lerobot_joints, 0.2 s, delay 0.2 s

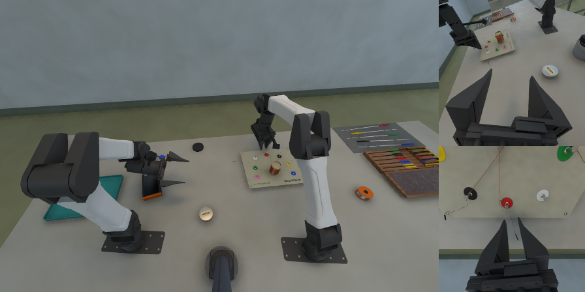R joints 15 48 57 72 90 -6, 486 -190 33, 6 2 -100, -37 93 0, 24. L joints -6 -1 141 45 19 58, 265 146 129, 6 -94 -33, -90 9 -42, 75. Camera -81 3 645, 68 3 -73, 4 -100 0
{"right_j1.pos": 15.1, "right_j2.pos": 47.6, "right_j3.pos": 57.0, "right_j4.pos": 71.5, "right_j5.pos": 89.8, "right_j6.pos": -6.4, "right_grip.pos": 32, "left_j1.pos": -5.6, "left_j2.pos": -0.9, "left_j3.pos": 140.5, "left_j4.pos": 45.5, "left_j5.pos": 19.2, "left_j6.pos": 58.0, "left_grip.pos": 100}

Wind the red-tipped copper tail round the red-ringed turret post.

{"right_j1.pos": 15.1, "right_j2.pos": 47.6, "right_j3.pos": 56.2, "right_j4.pos": 71.9, "right_j5.pos": 89.8, "right_j6.pos": -6.4, "right_grip.pos": 32, "left_j1.pos": -5.6, "left_j2.pos": -0.9, "left_j3.pos": 140.5, "left_j4.pos": 45.5, "left_j5.pos": 19.2, "left_j6.pos": 58.0, "left_grip.pos": 100}
